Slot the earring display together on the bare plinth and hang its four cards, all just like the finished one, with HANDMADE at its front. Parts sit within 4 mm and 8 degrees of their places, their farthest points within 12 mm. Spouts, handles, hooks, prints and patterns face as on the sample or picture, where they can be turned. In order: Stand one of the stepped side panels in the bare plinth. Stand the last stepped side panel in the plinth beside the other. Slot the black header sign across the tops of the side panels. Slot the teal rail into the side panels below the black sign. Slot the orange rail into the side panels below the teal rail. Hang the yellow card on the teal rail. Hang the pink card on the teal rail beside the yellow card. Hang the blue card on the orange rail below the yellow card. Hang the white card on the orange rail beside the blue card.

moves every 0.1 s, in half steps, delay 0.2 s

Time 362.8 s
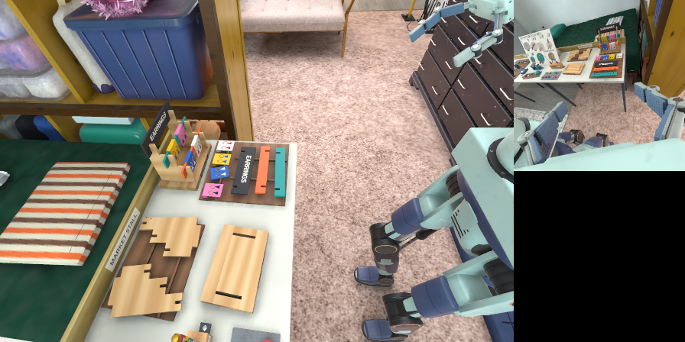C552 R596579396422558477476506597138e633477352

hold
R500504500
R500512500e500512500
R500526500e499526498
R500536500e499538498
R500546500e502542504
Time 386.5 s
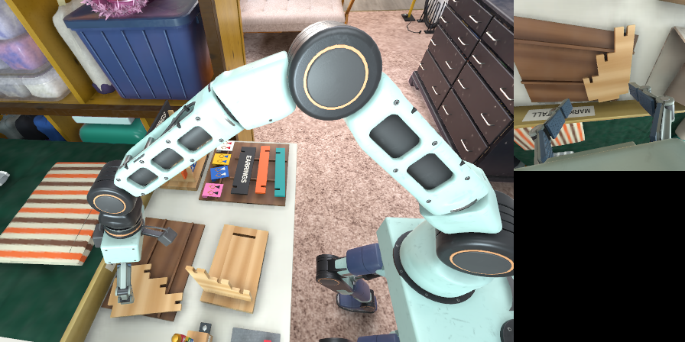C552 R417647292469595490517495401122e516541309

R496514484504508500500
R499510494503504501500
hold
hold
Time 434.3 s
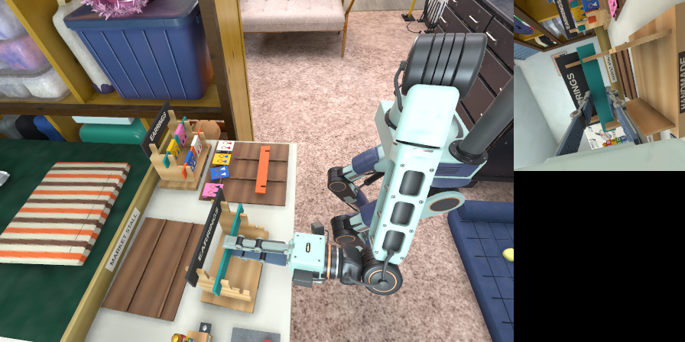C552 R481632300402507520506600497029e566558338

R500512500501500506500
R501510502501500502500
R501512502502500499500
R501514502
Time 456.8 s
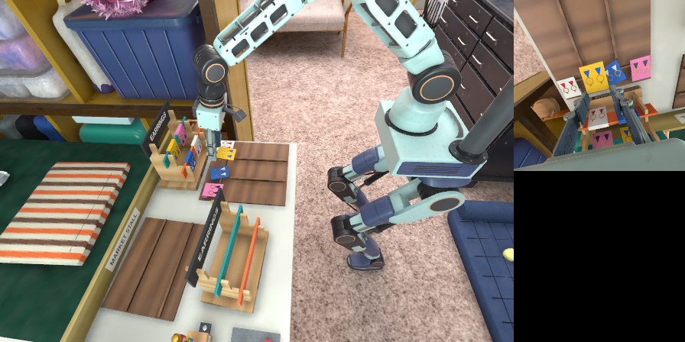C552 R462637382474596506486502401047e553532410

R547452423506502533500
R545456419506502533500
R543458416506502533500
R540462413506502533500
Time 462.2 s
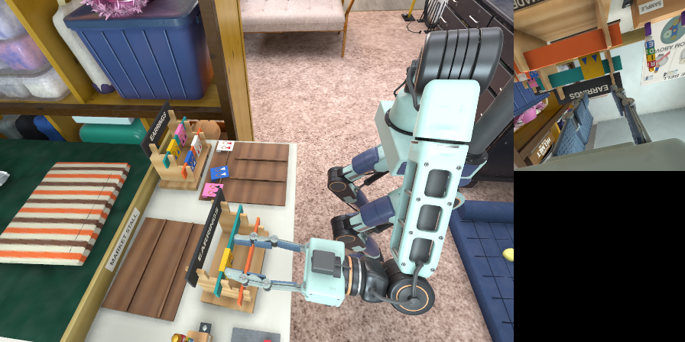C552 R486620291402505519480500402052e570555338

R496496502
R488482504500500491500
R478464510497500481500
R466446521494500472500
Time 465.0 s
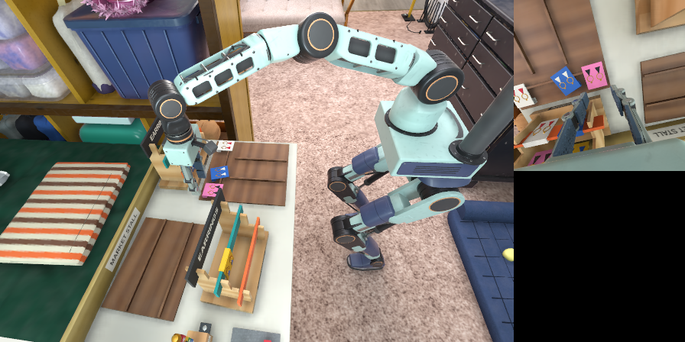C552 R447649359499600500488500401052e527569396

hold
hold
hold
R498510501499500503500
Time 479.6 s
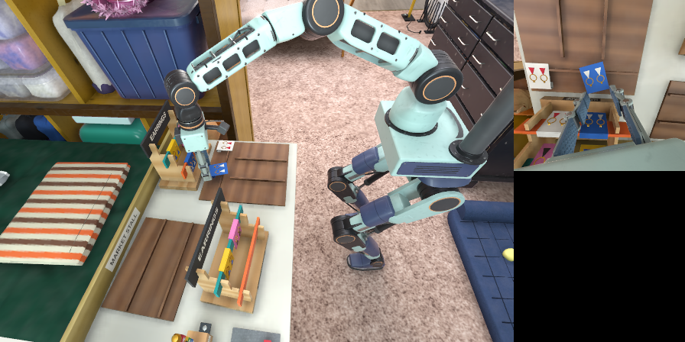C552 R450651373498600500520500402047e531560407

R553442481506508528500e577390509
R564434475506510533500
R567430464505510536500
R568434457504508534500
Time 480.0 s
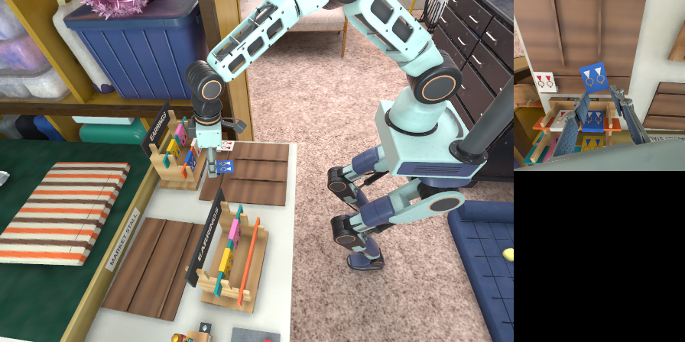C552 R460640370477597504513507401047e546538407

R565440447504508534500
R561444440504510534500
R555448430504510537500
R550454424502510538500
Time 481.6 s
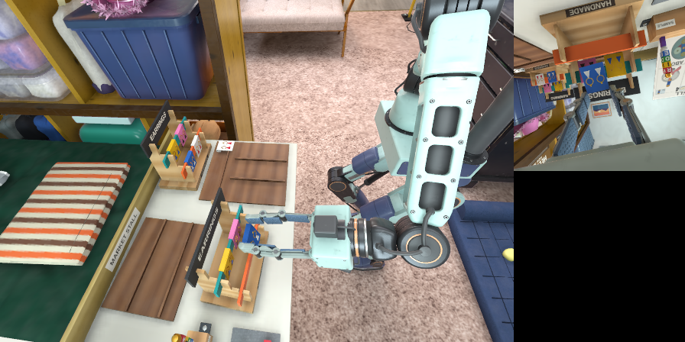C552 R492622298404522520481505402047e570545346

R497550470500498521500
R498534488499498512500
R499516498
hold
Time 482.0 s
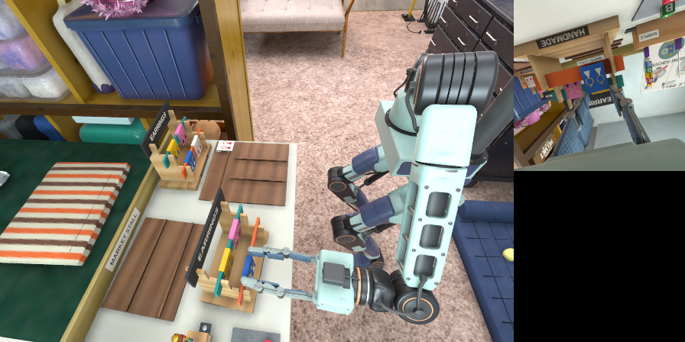C552 R492632290402505520480501402047e570563333

hold
hold
hold
R498502501
R496502502
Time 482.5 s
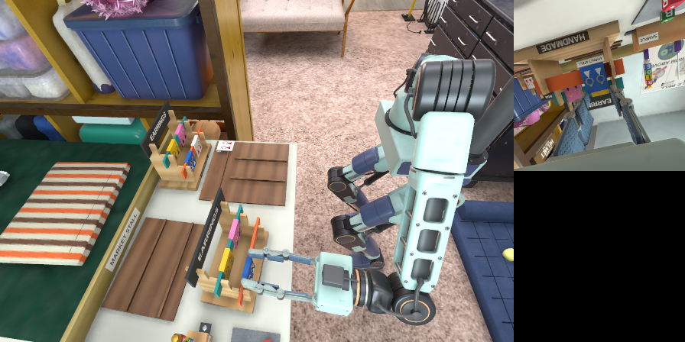C552 R492633290402505520480501402047e570563332

R494504501499500498500
R492504502
R495506503
R498508501
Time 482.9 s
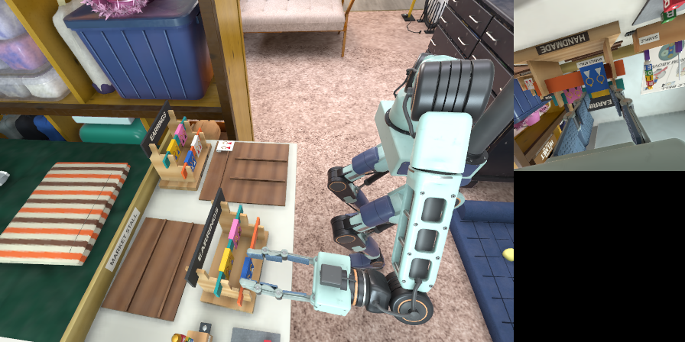C552 R491634290402506520480501402047e569563333

R500510500
R500510500
R500510500
R500508500
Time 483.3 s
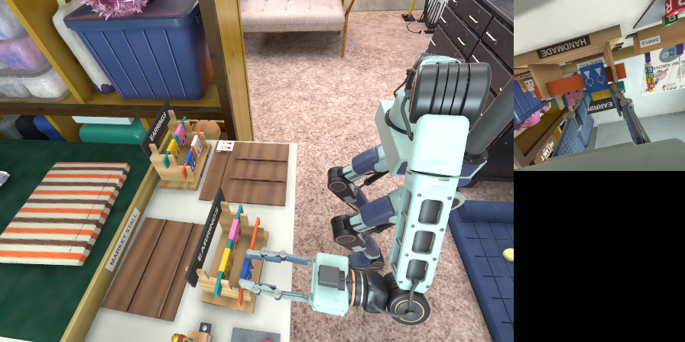C552 R490636290402506520480501402047e569565332

R500506500
hold
hold
hold
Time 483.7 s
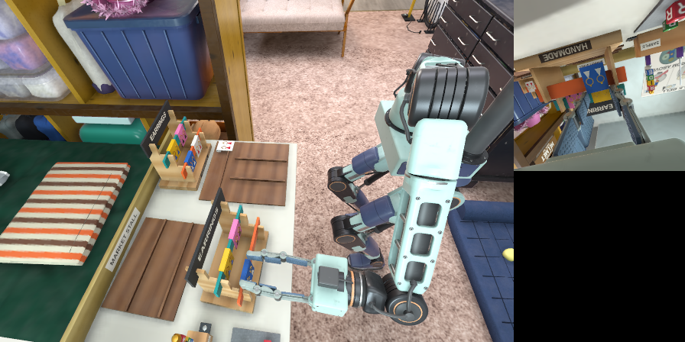C552 R490637290402506520480501402047e569566332

R500500500500500500510
R500500500500500500505
hold
hold
R502498499
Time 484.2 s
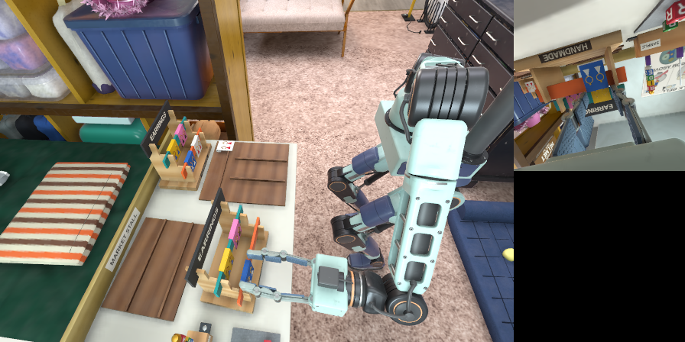C552 R490637290402506520480501402052e569566332

R506492499
R512486498
R519480497
R520480496
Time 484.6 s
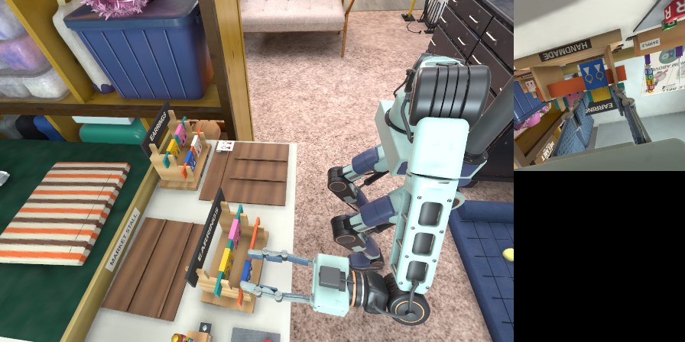C552 R492636290402506520480501402052e570564332

R519482497
R512488498
R506494499
hold
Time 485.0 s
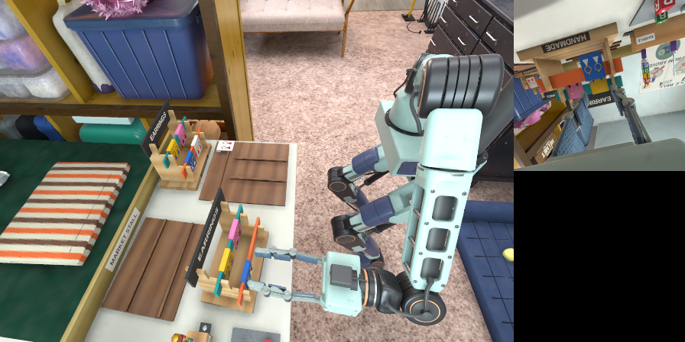C552 R496632289402506520480501402052e572561333

hold
R500486521498500492500
R501470545496500484500
R499454571496500475500e491404580
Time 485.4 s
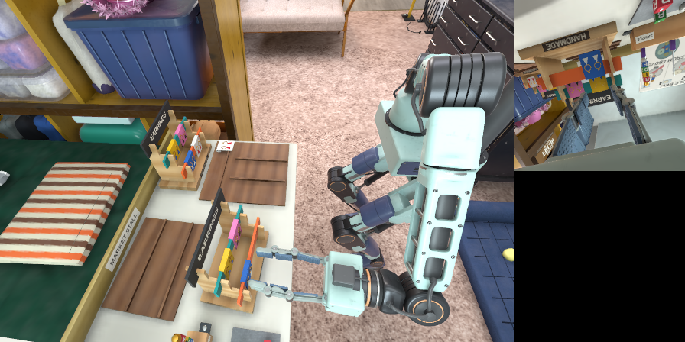C552 R496631290402508520480501402052e572559334

R494454587495500469500
R485458599493500465500
R479466602495502464500
R475478602496502466500
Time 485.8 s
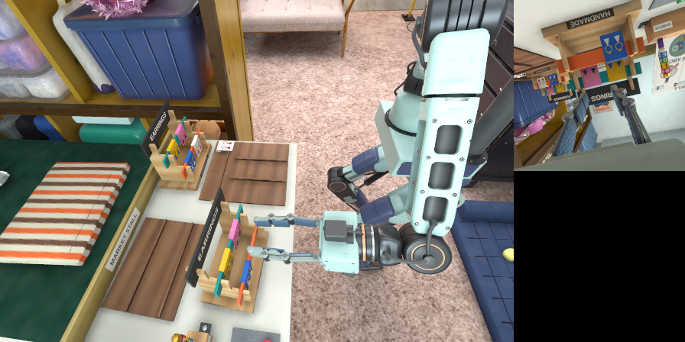C552 R494621309406529518481501402052e571536355

R470484605496500466500
R466492606495500464500
R463498604495500464500
R460504603496500466500
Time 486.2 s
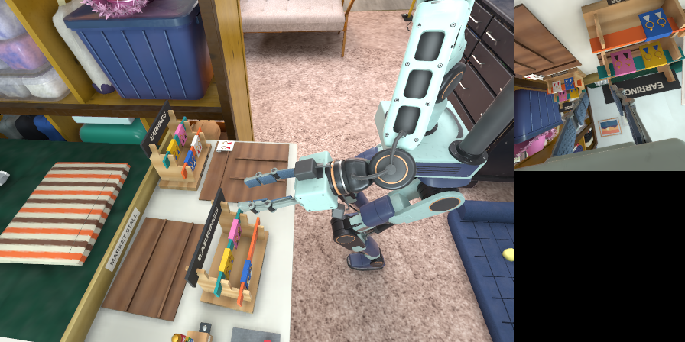C552 R488618331417553516482502402052e577522378

R460508603496500466500
R459514601495500464500
R455516599494498467500
R456520596494498467500
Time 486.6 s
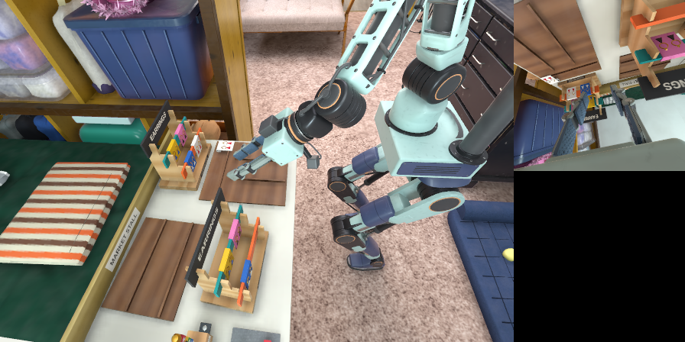C552 R479619354434574514483503402052e580517392

R456524596494498467500
R453530595494498467500
R453534595496498466500e428534565
R455538594495498464500
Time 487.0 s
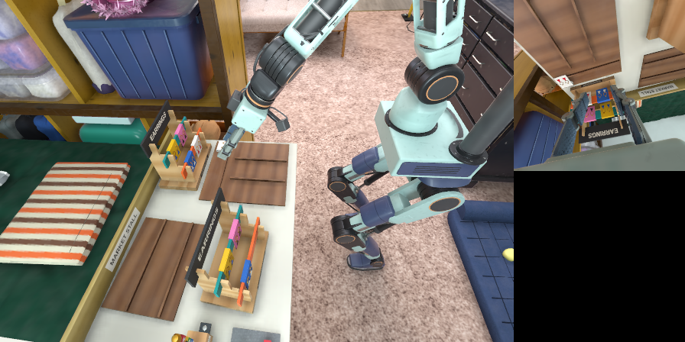C552 R469624375453588509484502401052e571520402

R456542592493498465500
R458550586494496467500
R458558579495496469500
R465566566494498472500
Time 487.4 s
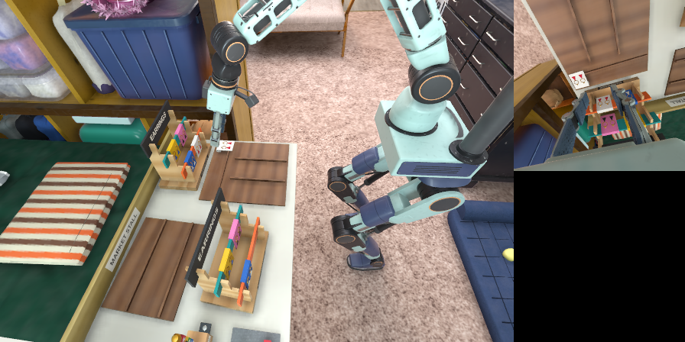C552 R459633395478598504487501401052e553533416

R474566553496500475500
R483552532498500483500
R491536514500500491500
R497518504
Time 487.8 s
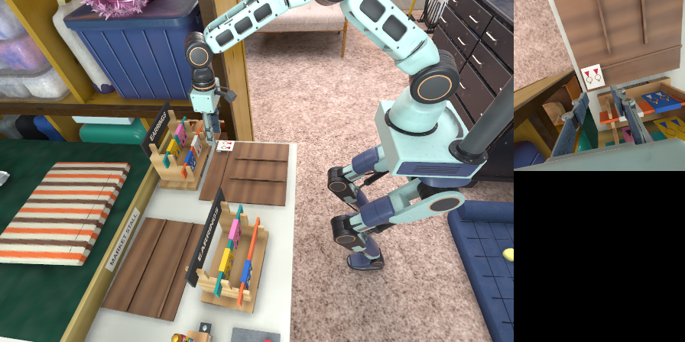C552 R453647406498600500488499401052e538551422

hold
hold
hold
hold
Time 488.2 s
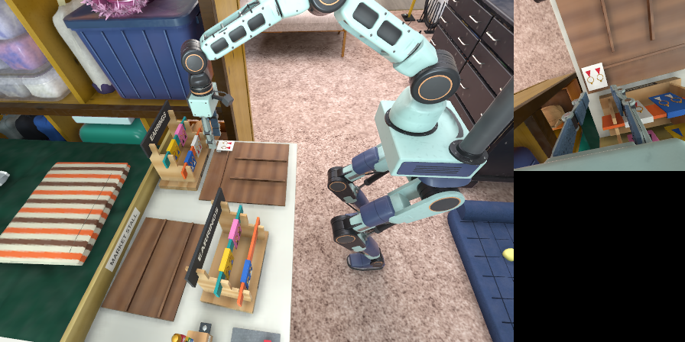C552 R453649407499600500487500401052e537553422

R498510501
R496522502501498502500
R496526502
R497522499
R497516499
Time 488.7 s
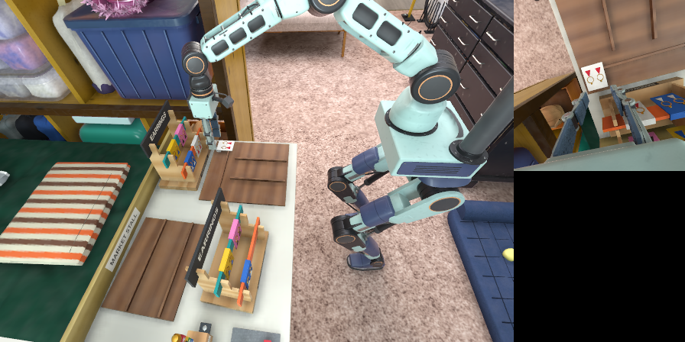C552 R453652407498600500488500401052e536554422

R500512500
hold
hold
hold
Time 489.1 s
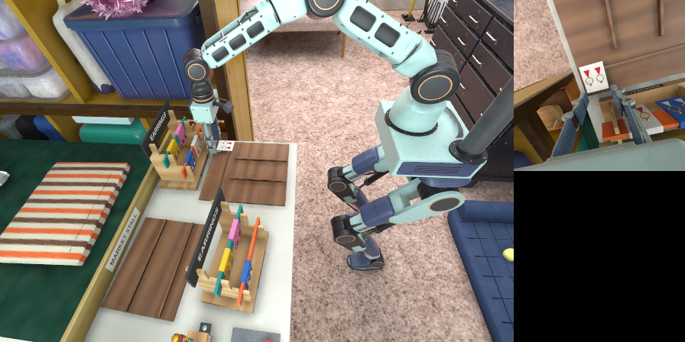C552 R452655407498600500488500401052e535555422

R500500500500500500494
hold
hold
R500500500500500500497
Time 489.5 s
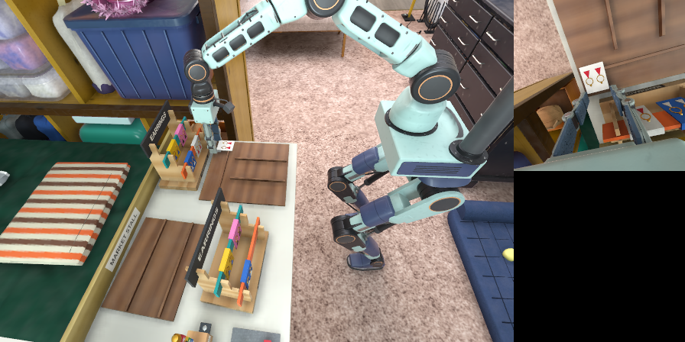C552 R452655407498600500488500401047e535555422

R500496500
R500490500
R499484498500500500496
R500482500500500500508
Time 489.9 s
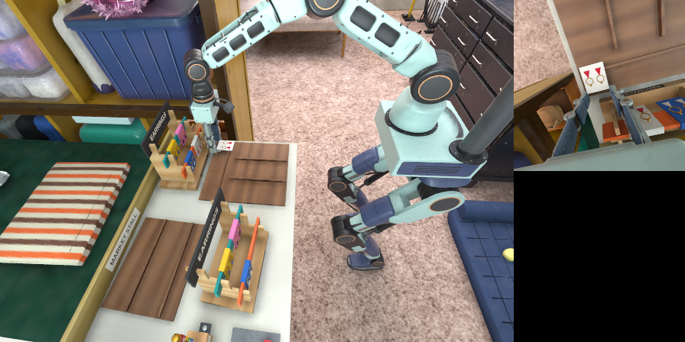C552 R452654407498600500488500401047e535555422

R500486500
R500490500
hold
R500498500
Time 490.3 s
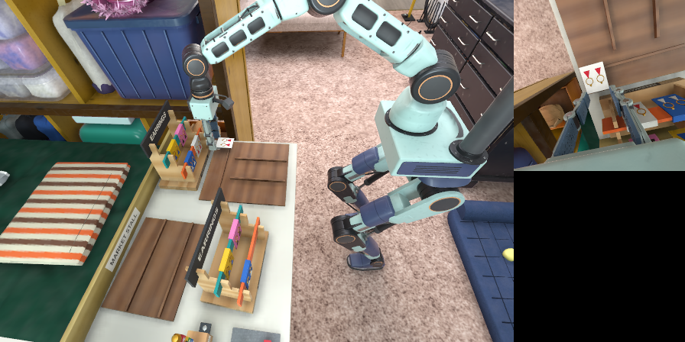C552 R452651407498600500488500401047e536554422

hold
hold
R517488489502500508500
R539474475503500519500e556424502
R558460460506502528500e582400488
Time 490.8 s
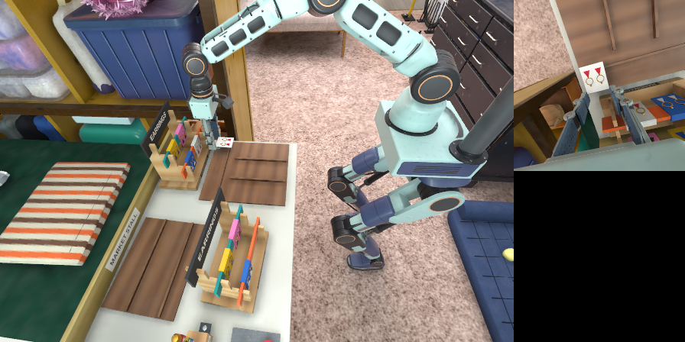C552 R454651406496600501488500401047e538551422

R567460446506502533500
R571462428506502533500
R569468422506502533500
R562474417507502535500
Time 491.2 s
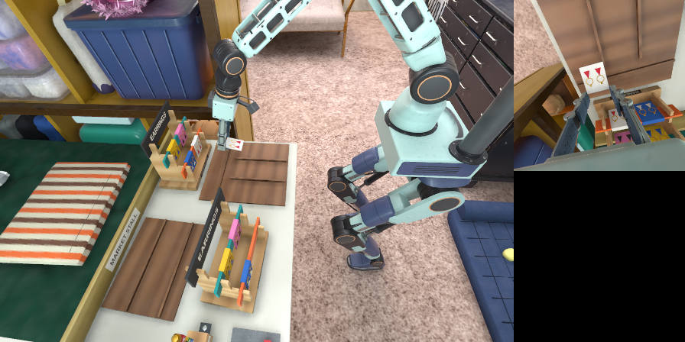C552 R467642394471596506487502401047e558529414

R559476414507502535500
R553478413506504533500
R548480416506504533500
R548482411506502533500e536492449
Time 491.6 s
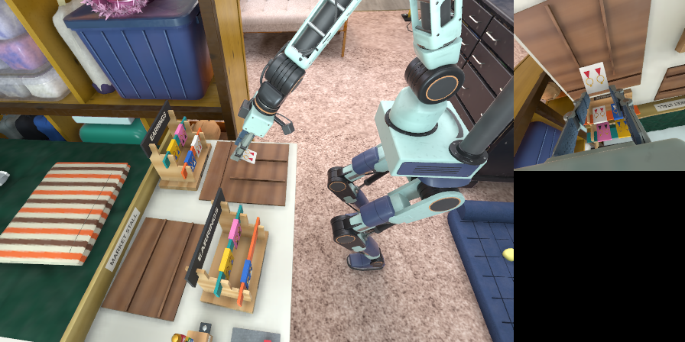C552 R480636376447584511484503401047e576518396

R547482405505502536500
R542482400505502538500
R540484397505502538500
R538486398505502536500
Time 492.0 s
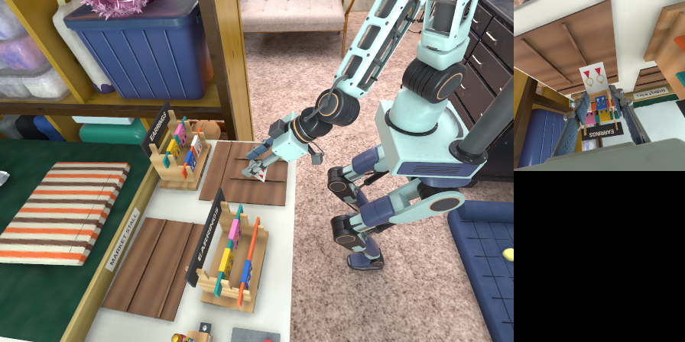C552 R492632354425564516482504402047e581518385

R536486397506500537500
R534490398506500537500
R529492396505500538500
R518496398505502538500
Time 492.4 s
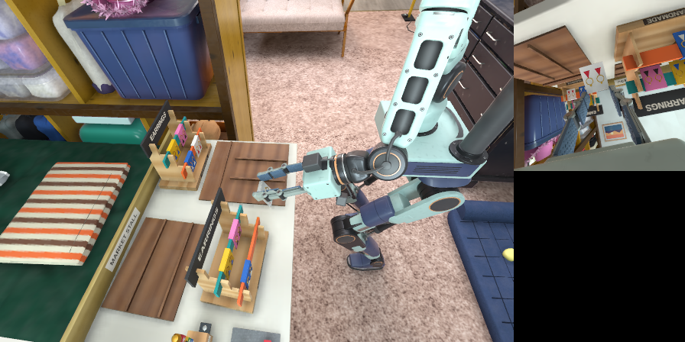C552 R499629334412543518481503402047e577526367

R506500397506500537500
R488508414506500533500
R472516435505500531500
R469518462503498523500
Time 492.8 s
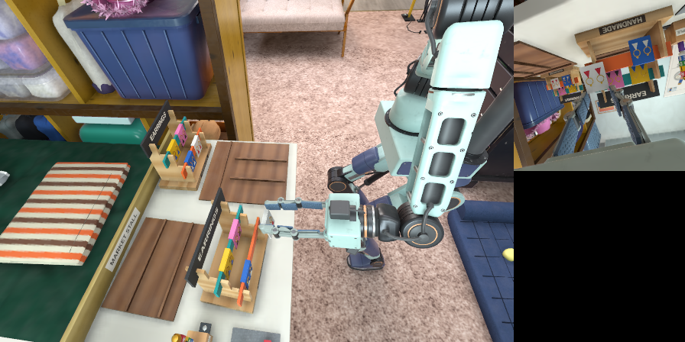C552 R499630310403515521479501402047e574543345

R477518483502498512500
R486510496500498504500
hold
hold
